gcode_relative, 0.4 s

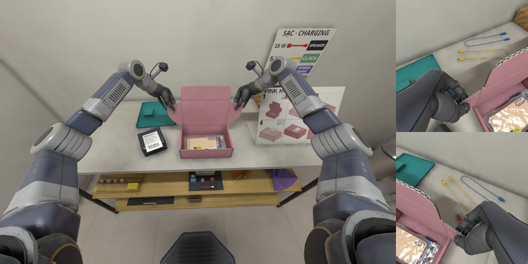R 650 -213 200, -28 41 -87, 96 12 -25, 0, tips 15 37 124, 21 52 126, 4 53 125, -13 50 123, -27 51 110. L 651 96 199, -28 -42 -86, -96 12 25, 1, tips 15 -38 124, 21 -53 125, 4 -54 125, -13 -51 122, -28 -52 109. Base. Camera 115 -4 589, 68 -3 -73, -4 -100 0

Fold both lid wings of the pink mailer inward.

T1 G91 G1 X-10.1 Y1.1 Z0.0 A-0.1 B0.0 C-14.7 S0.0
T1 M100 (thumb) 1.0 5.4 -2.4
T1 M100 (index) 0.0 -2.5 -0.7
T1 M100 (middle) 0.0 -1.2 -0.5
T1 M100 (ring) 0.7 -0.7 -1.4
T2 G91 G1 X-12.0 Y-1.0 Z0.2 A0.1 B0.0 C17.1 S0.0
T2 M100 (thumb) 0.5 -6.9 -2.7
T2 M100 (index) 0.1 3.9 -1.4
T2 M100 (middle) 0.0 1.2 -0.9
T2 M100 (ring) 0.4 1.2 -0.2
